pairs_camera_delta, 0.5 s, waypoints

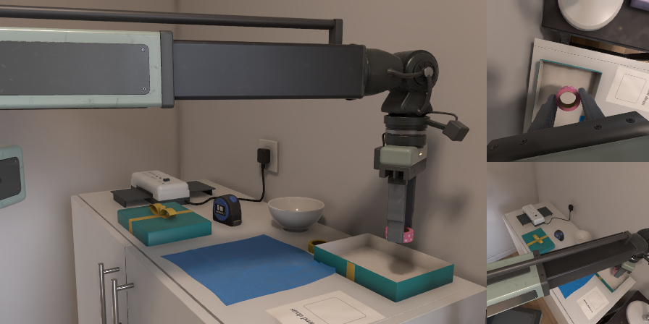R 259 113 773, 0 99 17, -55 14 -83, 43. Camera 330, 0 -99 -17

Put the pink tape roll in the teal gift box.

position x=+0 y=+54 z=+9 grip=-5
